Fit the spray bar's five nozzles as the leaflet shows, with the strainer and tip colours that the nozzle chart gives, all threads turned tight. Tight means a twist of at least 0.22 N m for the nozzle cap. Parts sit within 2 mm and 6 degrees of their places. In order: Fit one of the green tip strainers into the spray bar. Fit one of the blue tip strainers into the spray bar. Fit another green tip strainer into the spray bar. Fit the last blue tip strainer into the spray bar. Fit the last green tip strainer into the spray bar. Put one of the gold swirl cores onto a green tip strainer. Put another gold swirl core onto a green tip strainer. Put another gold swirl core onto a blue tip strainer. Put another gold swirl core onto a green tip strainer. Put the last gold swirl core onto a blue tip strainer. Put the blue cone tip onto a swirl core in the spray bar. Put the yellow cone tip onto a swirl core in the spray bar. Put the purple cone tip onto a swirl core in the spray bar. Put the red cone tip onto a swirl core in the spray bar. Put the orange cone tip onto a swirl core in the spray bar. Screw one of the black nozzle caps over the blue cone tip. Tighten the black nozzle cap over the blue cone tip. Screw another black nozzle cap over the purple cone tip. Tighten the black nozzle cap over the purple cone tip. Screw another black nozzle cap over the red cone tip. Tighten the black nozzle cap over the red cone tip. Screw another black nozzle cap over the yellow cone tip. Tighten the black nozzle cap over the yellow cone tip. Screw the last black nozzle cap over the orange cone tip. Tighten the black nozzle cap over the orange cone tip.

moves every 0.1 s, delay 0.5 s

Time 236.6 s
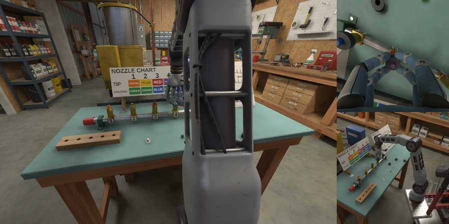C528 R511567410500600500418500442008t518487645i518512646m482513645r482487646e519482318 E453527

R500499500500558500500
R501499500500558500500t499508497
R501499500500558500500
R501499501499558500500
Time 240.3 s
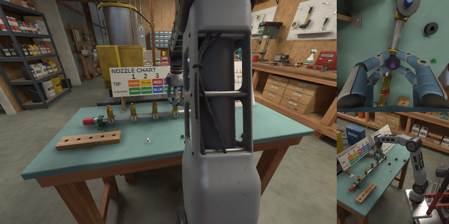C528 R512567410500600500555500417017t519483645i518516646m482517646r482482647e519483318 E453527

R500500500501442500500
R500500500501442500500
R500500500500442500500
R501500500500442500500
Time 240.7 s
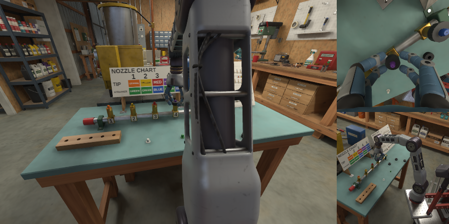C528 R511567410500600500598500481029t518478647i518522646m482523647r482478647e519483318 E453527

R500500500500442500500
R500500500500442500500
R500500500500442501500
R500500500500442501500
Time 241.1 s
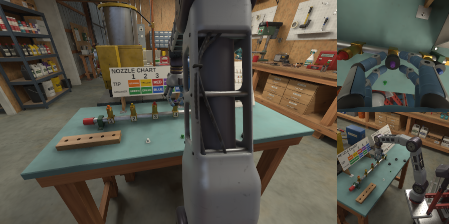C528 R511567410500600500582500557027t518478647i518522646m482522647r482478647e519482318 E453527

R500500500500442500500
R500500500501442500500
R500500500500441500500
R500500500500442500500
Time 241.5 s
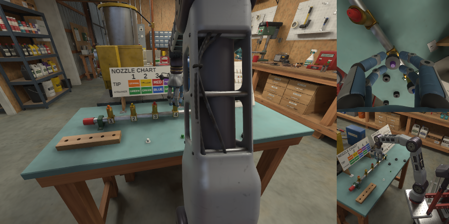C528 R512567410500600500516500599027t518478647i518522646m482522647r482478647e519482318 E453527

R500500501500442500500
R500500500500454501500
R500500500500475500500
hold
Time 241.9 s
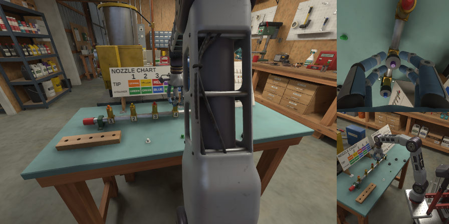C528 R512567410500600500440500580027t518478646i518522646m482522647r482478647e519482318 E453527

hold
hold
R500500500500501500500t500503500i500497500m500496500r500504500
R500500500500502500500t500505500i500496500m500495500r500506500
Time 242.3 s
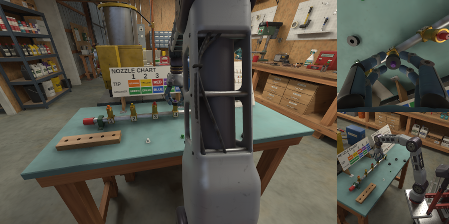C528 R512567410500600500402500522027t518478647i518522646m482522647r482478647e519483318 E453527

R500500500500503500500i500496500m500495500
R500500500500503500500t500505500i500496500m500495500r500506500
R500500500500503500500t500505500i500496500m500495500r500506500
R500500500500503500500t500505500i500496500m500495500r500506500
R500500500500503500500t500505500i500500501m500499500r500503500
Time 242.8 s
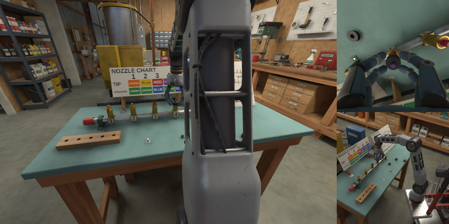C528 R512567410500600500402500520025t518480646i518521646m482521647r482479647e519483318 E453527

R500500500500505500500t500507497i500489496m500488495r500512495
R500500500500510500500t500515492i500477489m500476488r500523488
R500500500500518500500t500521488i500468482m500467481r500532481
R500500500500533500500r500530482
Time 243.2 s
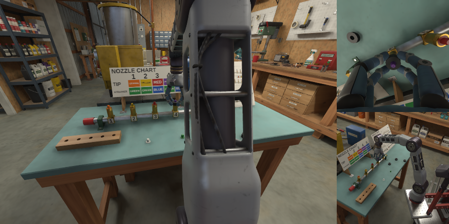C528 R512567410500600500403500524015t518486647i518517647m482516647r482486647e519483318 E453527

R500499500500546500500m500472484r500528484
R500499500500553500500t498518491i500471485
R500499500500555500500r500527484
R500499500500555500500m500474485
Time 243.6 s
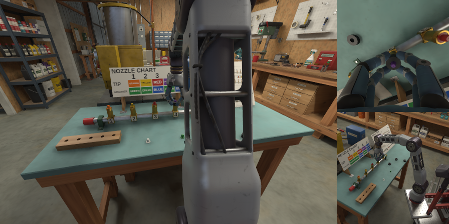C528 R512567410500600500406500534010t519489646i518514646m482513646r482489646e519483318 E453527

R500499500500555500500
R500499500500555500500
R500499500500556500500
R500498500500556500500
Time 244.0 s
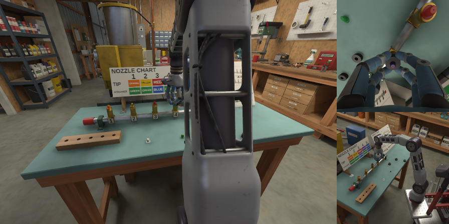C528 R512567410500600500444500583008t520490645i518513645m482510645r482490645e519483318 E453527

R500498500500555500500
R500498500500555500500
R500498501500555500500
R500498501500556500500
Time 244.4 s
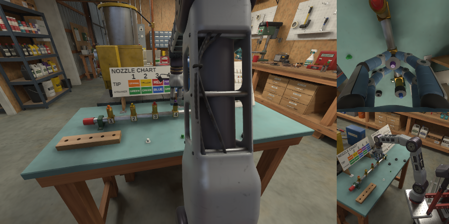C528 R512567410500600500517500599008t520490645i518513645m482510645r482490645e519482318 E453527

R500498501500555500500
R500498501500550500500
R500498501500544500500
R500498501500538500500t498519490i501472485m501475486r501525485
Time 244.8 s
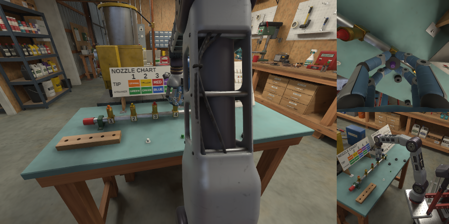C528 R512567410500600500574500567008t520490645i518513645m482510645r482490645e519482318 E453527

R501498502500533500500
R501498502500528499500t498520489i501472484m501477487r501523486
R501498502500523499500i501472484m501478488r501522487
R501498502500518500500t498521489i501472484m501478488r501521487
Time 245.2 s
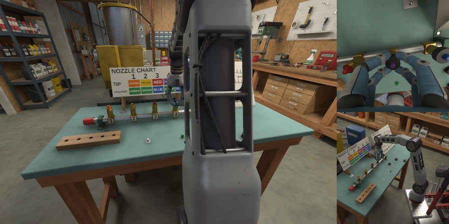C528 R511567410500600500600500492009t520488646i518513645m482510645r482492645e519482318 E453527

R502498501500514500500i501471484m501478488r501521487
R502498501500509500500i501471484m501478488r501520488
Ri501471484m502479488r502520488
Ri502471484m502479489r502519488
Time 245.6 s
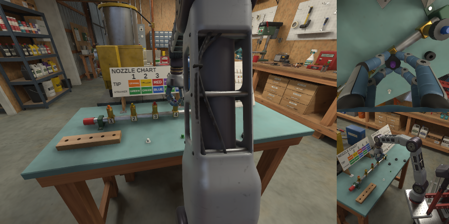C528 R511567410500600500588500452010t519487646i518513645m482508644r482494645e519482318 E453527

Ri502471484m502479489r502519488
Ri502471484m502479489r502519488
R502497502t499511495i501485493m501489495r501510495
Rt500501500i500499500m500499500r500501500
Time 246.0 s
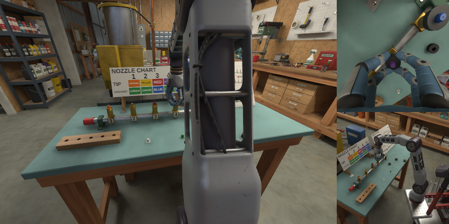C528 R511567410499600500581501441010t519487646i518513645m482508644r482495645e519482318 E453527

Rt500499500i500501500m500501500r500499500
R502497502
Rt500500499i500500499m500500499r500499499
Rt500500499i500500499m500500499r500499499
Rt500496499i500504499m500504499r500494499
Rt499492500i500508500m500511500r500485500
Rt499491501i500509501m500513501r500481501
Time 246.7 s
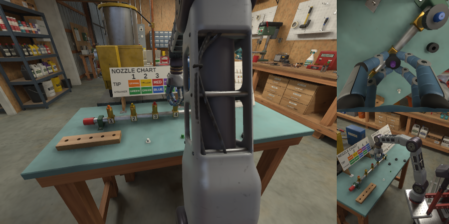C528 R511567410499600500580501440016t519484646i518516646m482511645r482493646e519482318 E453527

Rt499496501i500506501m500513501r500483501
Rt500501500i500501501m500505501r500492501
Ri500498501m500500501r500500501
Rt500502500i500498500r500504501
hold
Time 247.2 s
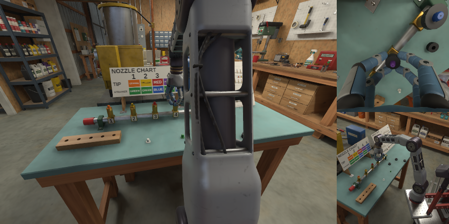C528 R512566410499600500579501439027t519478646i518521645m482517645r482484645e519482318 E453527

R499501499
hold
hold
hold
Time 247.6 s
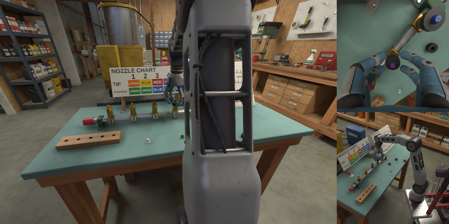C528 R512567410499600500579501439030t518477646i518524647m482524646r482474646e519482318 E453527

R501489500500497500500t500498500i500502500m500502500r500499500
R504479499500492500500t500494500i500505500m500505500r500495500
R516473495500478500500t500493500i500507500m500507500r500493500
R528478491500464500500m500505500
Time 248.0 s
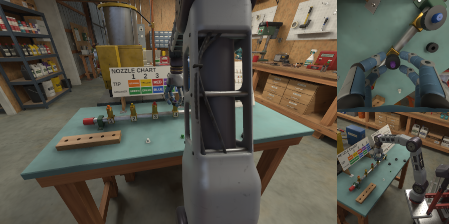C528 R511567410499600500579501439029t518478646i518523646m482523647r482477647e519482318 E453527

R538490487500454500500i500503500
R543504485500450500500
R546512484500448500500
R547513484501448500500
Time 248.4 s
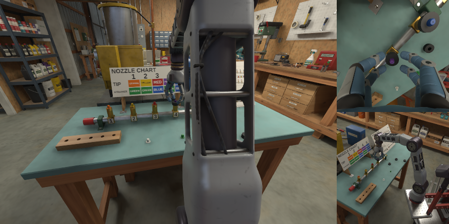C528 R512561410499600500584501445035t518474647i518525646m482525647r482475647e519482317 E453527

R547513484501448500500
R547514484500449500500
R547518484500449499500
R548521484500450499500
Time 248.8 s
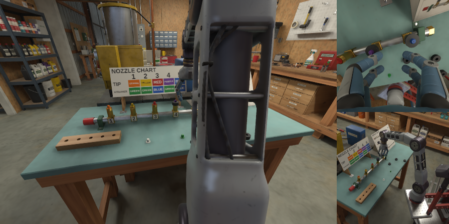C528 R528559404499600500600501506043t518471646i518529646m482529647r482470647e523480312 E453527

R547526484500453499500
R544529485500458500500
R537527487501465500500
R530523490500472500500
